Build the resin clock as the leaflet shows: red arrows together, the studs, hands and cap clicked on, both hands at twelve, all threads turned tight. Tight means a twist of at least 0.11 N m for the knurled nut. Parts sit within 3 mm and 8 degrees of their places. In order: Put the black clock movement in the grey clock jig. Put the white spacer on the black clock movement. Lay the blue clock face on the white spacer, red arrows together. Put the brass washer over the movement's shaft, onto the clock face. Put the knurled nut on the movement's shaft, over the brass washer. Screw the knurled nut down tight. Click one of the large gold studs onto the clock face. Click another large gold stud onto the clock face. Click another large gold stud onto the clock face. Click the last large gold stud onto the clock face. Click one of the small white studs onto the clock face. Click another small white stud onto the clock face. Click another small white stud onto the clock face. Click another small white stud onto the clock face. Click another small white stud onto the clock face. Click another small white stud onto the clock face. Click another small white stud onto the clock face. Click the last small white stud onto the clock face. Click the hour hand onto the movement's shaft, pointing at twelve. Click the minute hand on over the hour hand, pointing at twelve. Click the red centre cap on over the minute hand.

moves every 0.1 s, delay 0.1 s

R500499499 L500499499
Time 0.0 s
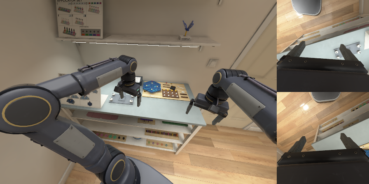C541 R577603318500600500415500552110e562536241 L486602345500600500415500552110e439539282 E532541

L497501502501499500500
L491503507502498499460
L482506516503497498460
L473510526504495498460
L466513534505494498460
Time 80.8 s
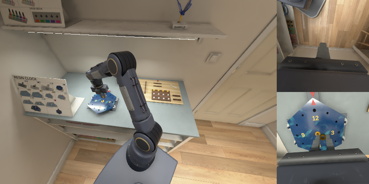C549 R424650366500600500600500500018e481551331 L403612183499600500487500401000e477535200 E446549

R490503493500491500500
R496502497500497500500
R499500499500499500500
hold
hold
hold
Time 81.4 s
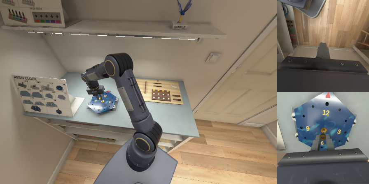C549 R421651364500600500600500509018e479553331 L403612183499600500487500401000e477535200 E446549

hold
R502500500
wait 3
R502502500
R502505502
R503509502
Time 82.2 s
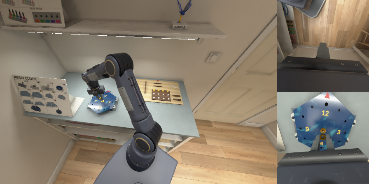C549 R421652365500600500600500509018e479553331 L403612183499600500487500401000e477535200 E446549

R502511502
R502513501e494504501
R501513500
R500511499
R501508499
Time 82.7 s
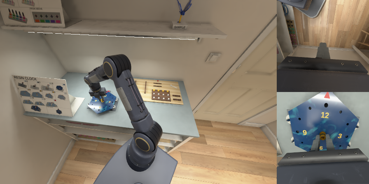C549 R422659365500600500600500509018e477555333 L403612183499600500487500401000e477535200 E446549

R501505499
R501503499
hold
hold
R501501500500511500500
R501501500500524500500
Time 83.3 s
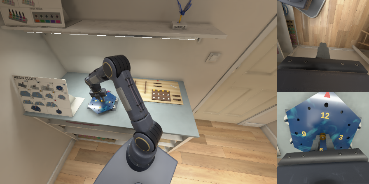C549 R422661365500600500600500509018e476556333 L403612183499600500487500401000e477535200 E446549

R501501500500539500500
R501501500500550500500
R502501499500555500500
R502501499500556499500e485498485
R502501499499555499500
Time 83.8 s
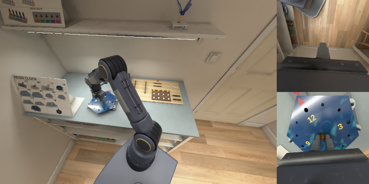C549 R421661366499600500580501440018e472555329 L403612183499600500487500401000e477535200 E446549

R503501499499556499500
R503501499500557499500
R503501498500556499500
R503501498499555499500e484503484
R503501498499556499500
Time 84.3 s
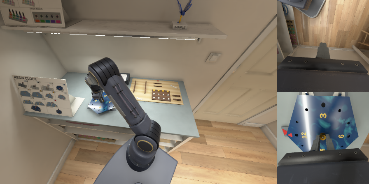C549 R421661366499600500491500400018e466555322 L403612183499600500487500401000e477535200 E446549

R503501497499555499500
R503501497499555499500
R503501497499555499500
R503501497499557499500
R502501497499557499500e482509484
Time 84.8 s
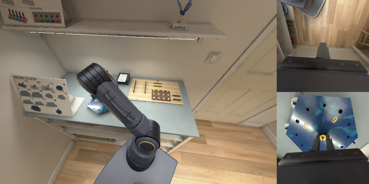C549 R421661366499600500411500455018e458556314 L403612183499600500487500401000e477535200 E446549

R502501497499557499500
R502501497499556500500
R501501497499556500500
R501501497499556499500e483513484
R501501497499556499500
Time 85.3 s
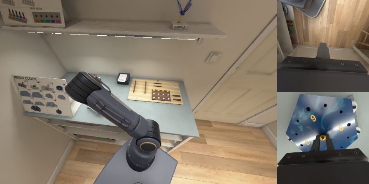C549 R422661366499600500416499554018e451560306 L403612183499600500487500401000e477535200 E446549

R500501497500555500500
R500501497500553500500
R500501498500545500500
R500500498500533500500e490511492
R500500498500517500500
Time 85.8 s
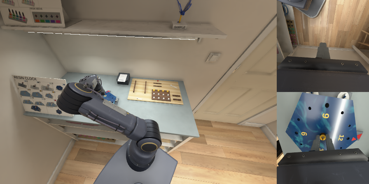C549 R422661366500600500496500600018e444566300 L403612183499600500487500401000e477535200 E446549

hold
hold
R500500499499500500510
hold
hold
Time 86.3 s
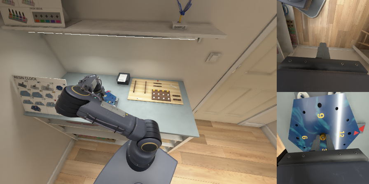C549 R422661366500600500511500599018e442568299 L403612183499600500487500401000e477535200 E446549

R500500499
R500500499500499500500
R501500499500490500500
R501499500500478500500
R501499500500464501500
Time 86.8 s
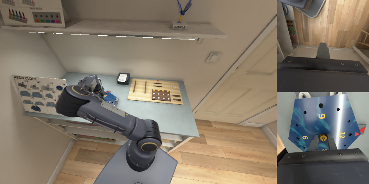C549 R422661365500600499505501600028e443568299 L403612183499600500487500401000e477535200 E446549

R501499500500455501500
R501499500500450500500
R501499500500449500500e510491510
R501499500500449500500
R501500499500449500500
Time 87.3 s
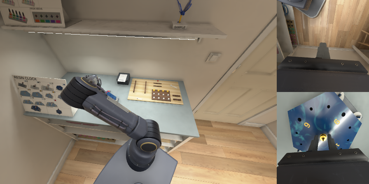C549 R422661366500600500431500572028e448562304 L403612183499600500487500401000e477535200 E446549

R501499499500448501500
R501499500500450501500
R501499500500448500500
R501499500500448500500e511495512
R500499499500450500500
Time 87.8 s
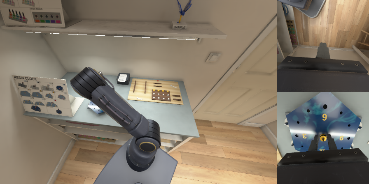C549 R422662365500600500401500485028e456557312 L403612183499600501487500401000e477535200 E446549

R501499499500449500500
R501499500500450500500
R501499500500449500500
R501500500500450500500
R501500499500449501500
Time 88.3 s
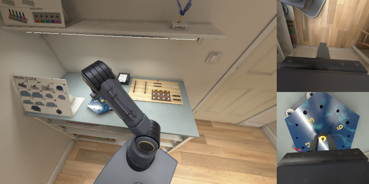C549 R422662365500600500462500407028e464555320 L403612183499600501487500401000e477535200 E446549

R501499499500449501500e511500512
R501499500500448500500
R500499499500448500500
R500499499500449500500
R501499500500449500500
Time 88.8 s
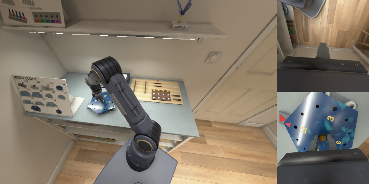C549 R422661365500600500545500411028e469555325 L403612183499600500487500401000e477535200 E446549

R501500500500449500500
R501500500500449501500
R501499499500451501500e509502509
R501499499500460500500
R500499499500471500500
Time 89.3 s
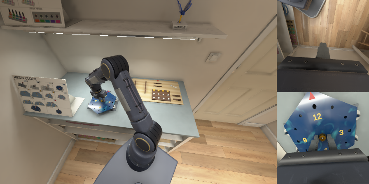C549 R422661365500600500599500485028e475556332 L403612183499600500487500401000e477535200 E446549

R500499500500484500500
hold
hold
R501500499500500500472
hold
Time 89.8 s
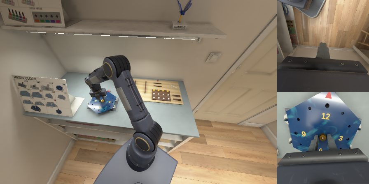C549 R422661366500600500599500512028e476556334 L403612183499600500487500401000e477535200 E446549

R501499499
hold
R501499499500502500500
R501499499500512500500
R501499499500524500500
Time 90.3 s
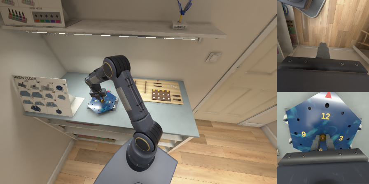C549 R422661365500600500600500509019e476556333 L403612183499600500487500401000e477535200 E446549

R501499499500538500500
R501499499500549500500
R501499499500553500500
R502499499500554499500e486497485
R502499499500555499500
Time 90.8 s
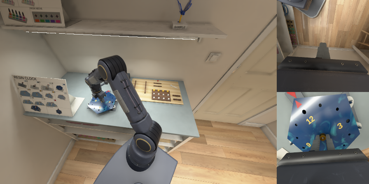C549 R421661365499600500576500435019e473555329 L403612183499600500487500401000e477535200 E446549

R502499499500555499500
R502499499500556499500
R502499498500556499500
R501499498500555500500
R501499498500554500500e485503485
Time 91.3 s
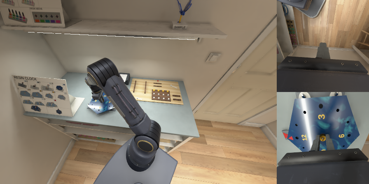C549 R422662366500600500484500401018e466555322 L403612183499600500487500401000e477535200 E446549

R501499498499554500500
R501499499499555500500
R501499499500555500500
R501499499500554499500e483507483
R501499499500555499500
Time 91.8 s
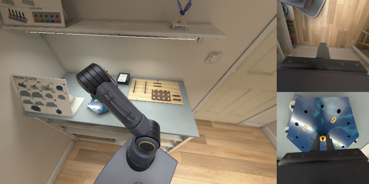C549 R422661366500600500408500461018e459556314 L403612183499600500487500401000e477535200 E446549

R501499499500555500500
R501499499500554500500
R502499499500554500500
R502499499500554499500e484511485
R502499499500554499500
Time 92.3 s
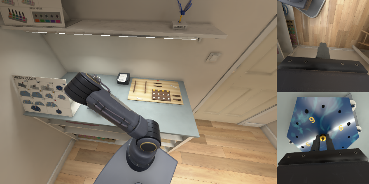C549 R422661366499600500418499558018e451560306 L403612183499600500487500401000e477535200 E446549

R502499499500555499500
R502499499500555500500e485514487
R502499499500555500500
R502499499500554499500
R502499499499555499500
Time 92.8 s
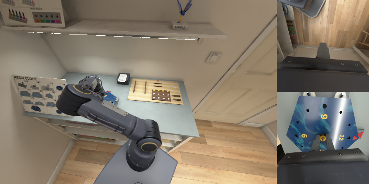C549 R422662366499600500507500600018e443567299 L403612183499600500487500401000e477535200 E446549

R502499498499553499500e488516490
R502499498500543499500
R502499498500531499500
R502499498500517500500
hold
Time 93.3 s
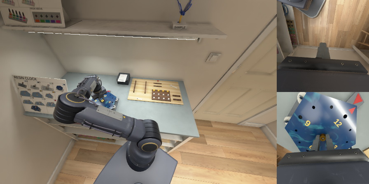C549 R422662366500600500575500566018e439573295 L403612183499600500487500401000e478535200 E446549

hold
R502499499499500499510
hold
hold
hold
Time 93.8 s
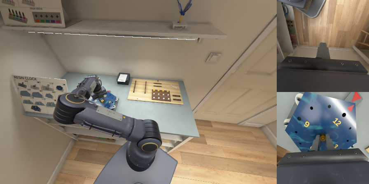C549 R422662366500600500577500564019e438574295 L403612183499600500487500401000e477535200 E446549

R501499499
hold
R501500500500497500500
R501500500500488500500
R501500500500477500500
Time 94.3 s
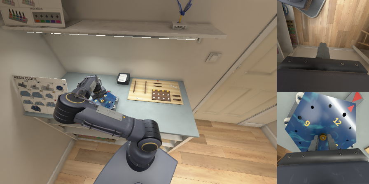C549 R422662366500600500571500570028e438573295 L403612183499600500487500401000e477535200 E446549

R501499499500463501500
R501499500500452501500e509489508
R501499500500448500500
R501499500500447500500
R501499499500445500500
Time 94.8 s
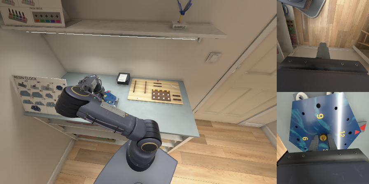C549 R422661365500600500504500600028e442568298 L403612183499600501487500401000e477535200 E446549

R501500499500446500500e511489511
R501499500500445500500
R501499500500447500500
R500499500500447501500
R501499500500446500500e512491513
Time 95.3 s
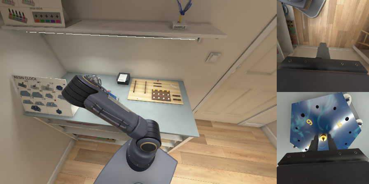C549 R422661365500600500418500557028e449562305 L403612183499600501487500401000e477535200 E446549

R501499499500446500500
R501499499500445500500
R501499500500447500500
R501499500500447500500
R501499500500447500500e512497513
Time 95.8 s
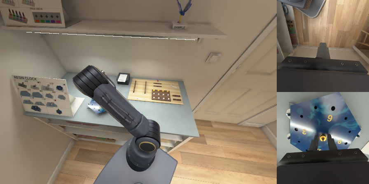C549 R422662366500600500408500461028e457557312 L403612183499600501487500401000e477535200 E446549

R501499499500447500500
R500499499500447500500
R501500500500447500500
R501500500499445500500
R501499499499445500500e511499513
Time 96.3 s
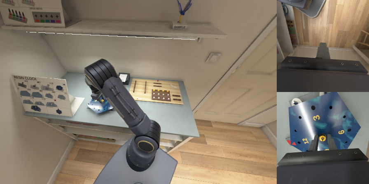C549 R422661366500600500482500402028e464555320 L403612183499600501487500401000e477535200 E446549

R501499499500446501500
R501499499500446501500
R501499500500447500500
R500499500500447500500
R500500499500447501500
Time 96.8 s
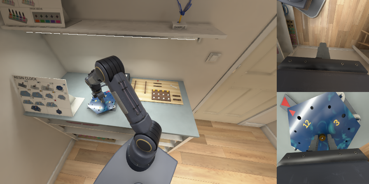C549 R422661365500600500573499432028e471555327 L403612183499600500487500401000e477535200 E446549

R501499499500447501500
R501499499500456500500e507502507
R500499500500470500500
R500499499500484500500
hold
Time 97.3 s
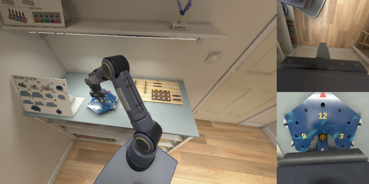C549 R421661365500600499600500502028e475556333 L403612183499600500487500401000e477535200 E446549

hold
R501500499500501501472
hold
R501499500500500500500
R500499500
